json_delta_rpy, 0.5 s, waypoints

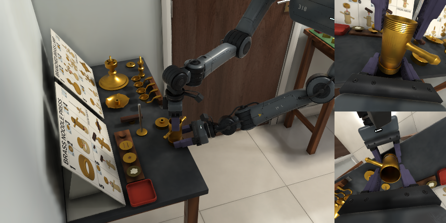R 642 -144 904, 0 0 -100, 60 80 0, 52. L 640 -142 819, 82 -51 -26, -53 -85 0, 59. Base. Camera 1206 606 1750, -44 -63 -64, -81 59 -2

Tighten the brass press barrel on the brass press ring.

{"right": {"position": {"x": 0.7, "y": -0.3, "z": -0.4}, "rotation": {"roll": -0.2, "pitch": 0.0, "yaw": -65.0}, "grip": 0.44}, "left": {"position": {"x": 0.7, "y": 0.6, "z": 0.9}, "rotation": {"roll": 0.1, "pitch": 0.0, "yaw": 0.1}, "grip": 0.53}}
